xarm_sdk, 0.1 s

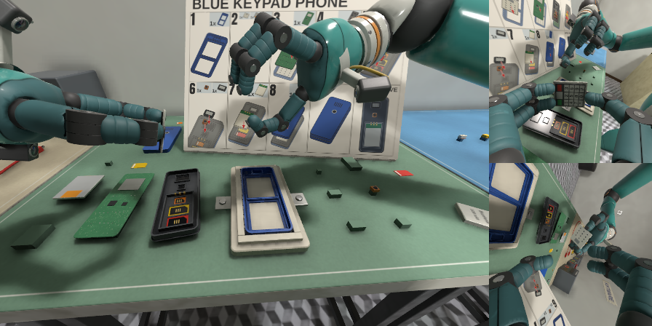R 391 -104 125, 5 92 -38, -31 37 87, 46, tips 0 -32 130, 12 31 131, -12 31 131. L 385 -14 112, -2 -95 -31, -96 -7 27, 39, tips 0 28 129, 12 -28 130, -12 -28 130. Base. Head -21 34. Camera 190 -31 188, 77 -29 -56, -36 -93 0
right.set_servo_cartesian([390.6, -103.7, 125.0, 113.5, 17.9, -175.5])
right.set_gripper_position(310)
right.move_thumb(0.0, -32.4, 129.7)
right.move_index(11.5, 30.6, 130.7)
right.move_middle(-11.5, 30.6, 130.7)
left.set_servo_cartesian([384.8, -14.4, 111.9, 138.1, -65.8, -46.6])
left.set_gripper_position(263)
left.move_thumb(0.0, 28.0, 129.2)
left.move_index(11.5, -28.3, 130.1)
left.move_middle(-11.5, -28.0, 130.2)
base.move(0.0, 0.0, 0.0)
head.move(-20.9, 34.3)

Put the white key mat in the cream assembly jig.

right.set_servo_cartesian([394.7, -69.5, 125.5, 103.6, 0.8, -181.6])
right.set_gripper_position(315)
right.move_thumb(0.0, -32.6, 130.5)
right.move_index(11.5, 31.3, 130.6)
right.move_middle(-11.5, 31.3, 130.6)
left.set_servo_cartesian([390.8, -7.4, 118.2, 118.1, -67.1, -27.2])
left.set_gripper_position(162)
left.move_thumb(0.0, 25.1, 128.3)
left.move_index(11.5, -26.3, 129.4)
left.move_middle(-11.5, -26.1, 129.6)
